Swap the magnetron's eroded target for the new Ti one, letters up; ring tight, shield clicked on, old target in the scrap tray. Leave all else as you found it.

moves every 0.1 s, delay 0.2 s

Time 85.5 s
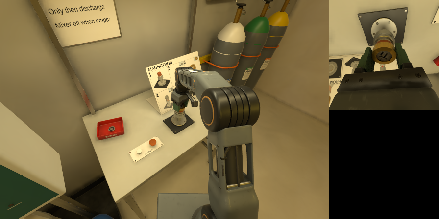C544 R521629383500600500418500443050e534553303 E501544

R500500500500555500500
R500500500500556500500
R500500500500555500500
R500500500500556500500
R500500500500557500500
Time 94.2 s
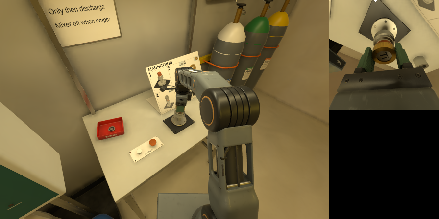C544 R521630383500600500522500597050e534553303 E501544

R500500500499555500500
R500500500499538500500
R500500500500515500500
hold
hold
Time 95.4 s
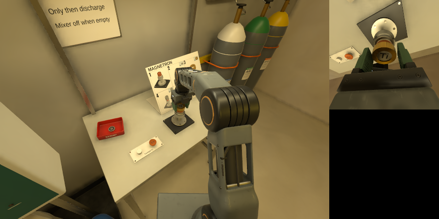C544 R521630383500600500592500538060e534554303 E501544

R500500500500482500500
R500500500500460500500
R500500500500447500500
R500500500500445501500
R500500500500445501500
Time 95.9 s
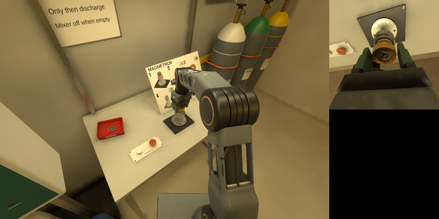C544 R521630383500600500578500563058e534554303 E501544

R501500500500445500500
R501500500500445500500
R500500500500444500500
R500500500500445500500
R500500500500445500500
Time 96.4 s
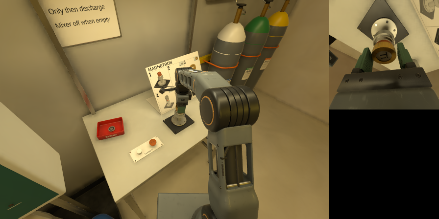C544 R521630383500600500487500599058e534554303 E501544

R500500500500445500500
R500500500500446500500
R500500500500463500500
hold
R500499500500498500500
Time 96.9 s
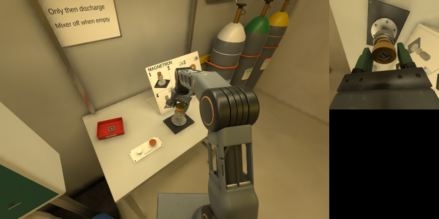C544 R521630383500600500409500540058e534554303 E501544

R500499500500500500483
R500500500
hold
hold
hold
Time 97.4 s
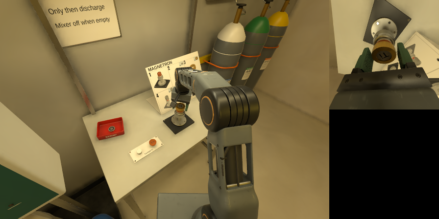C544 R521630383500600500404500528056e534554303 E501544

hold
R500500500500501500500
R500500500500517500500
R500500500500537500500
R500500500500547500500
R500500500500549500500
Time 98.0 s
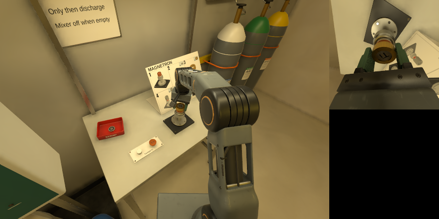C544 R521630383500600500407500538050e534554303 E501544

R500500500500550500500
R500500500500550500500
R500500500500540500500
R500500500500528500500
R500500500500521500500
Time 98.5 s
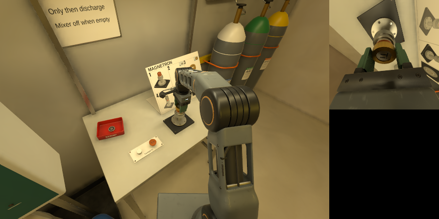C544 R521630383500600500472500596050e534554303 E501544

R500500500500519500500
R500500500500519500500
R500500500500519500500
R500500500500520500500
R500500500499521500500
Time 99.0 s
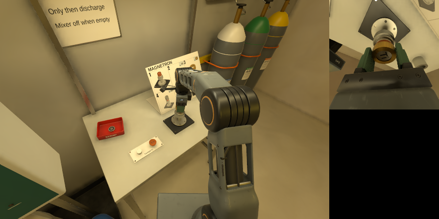C544 R521630383500600500513500599051e534554303 E501544

R500500500499515500500
hold
hold
R500500500500505500500
R500500500500509500500
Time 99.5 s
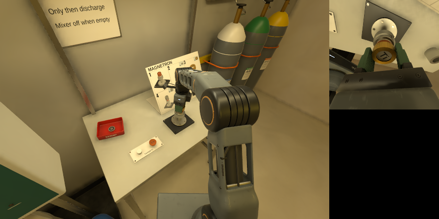C544 R521630383500600500538500592050e534554303 E501544

R500500500500511500500
R500500500499512500500
R500500500499509500500
hold
R500500500500503500500
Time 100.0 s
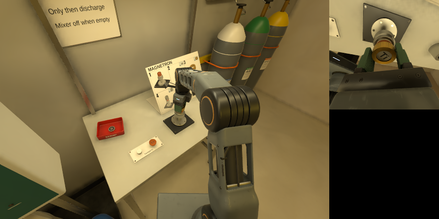C544 R521630383500600500549500587051e534554303 E501544

hold
hold
R500500500500502500516
hold
hold
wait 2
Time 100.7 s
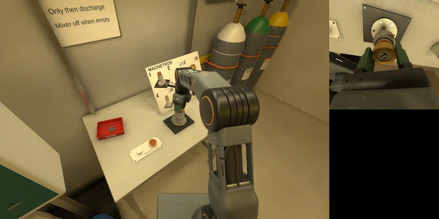C544 R521630383500600500551500586051e534554303 E501544

hold
R501499500500499500500
R501492500500492500500
R501484500500482500518
R502477502501468500500
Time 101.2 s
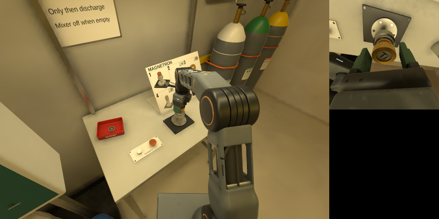C544 R521629383500600500550500586066e534554303 E501544

R506474504502457499500
R515481510503451497500
R522490515505447495500
R527498518506447493500
R529501518506448491500
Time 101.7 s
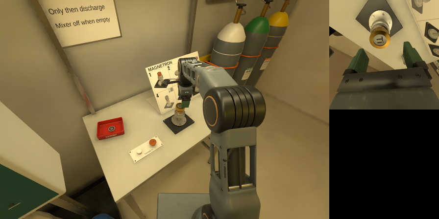C544 R526619386502600504481496598084e535552301 E501544

R529502519505447489500
R530503520504447487500
R529502520502449485500
R530501520501448483500
R530502519500449481500
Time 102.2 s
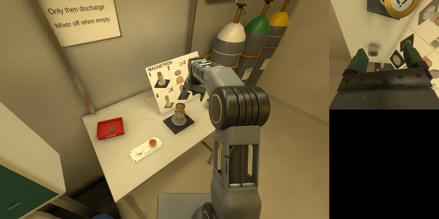C544 R541619396510598519408502539084e539553303 E501544

R530502519499449480500
R529501519497451479500
R529502519496452477500
R530501519494452475500
R530502518493453474500
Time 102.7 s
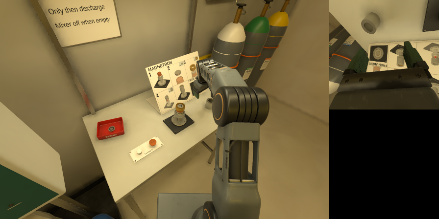C544 R557620407522593531421535450084e543556307 E501544

R529504518491454473500
R527507517490455472500
R524512516489456470500
R521517513489459469500
R517524510488461469500
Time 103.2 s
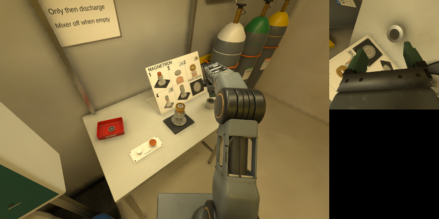C544 R573623416535584541508541409084e547561312 E501544

R511529507489466471500
R505527505492475477500
R501521502495484484500
R500511500498492492500
hold
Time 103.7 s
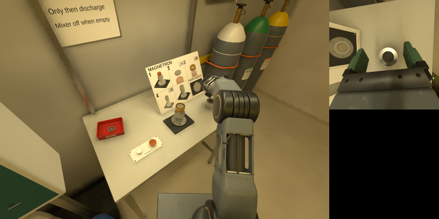C544 R579636421547572551571504430084e548566317 E501544

hold
R500500500
R500501500500500500494
R500506500
R500513500
R500521500
